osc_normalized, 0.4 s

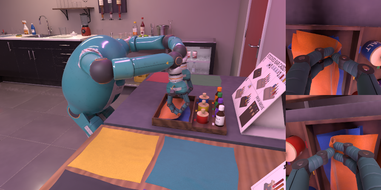R 550 -284 59, 14 0 -99, -99 0 -14, 0, tips 0 -6 143, 12 8 145, -12 7 144. L 546 -96 59, 14 0 -99, 99 0 14, 0, tips 0 6 143, 12 -7 145, -12 -7 146. Base. Camera 665 -1117 485, -30 87 -38, 95 32 -2

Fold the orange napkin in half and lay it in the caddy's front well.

[0.069, -0.003, -0.030, -0.001, -0.024, 0.001, 1.00, 0.000, 0.000, 0.000, 0.000, 0.000, 0.000, 0.000, 0.000, 0.000, 0.065, -0.002, -0.028, 0.002, -0.017, 0.000, 1.00, 0.000, 0.000, 0.000, 0.000, 0.000, 0.000, 0.000, 0.000, 0.000, 0.000, 0.000, 0.000]
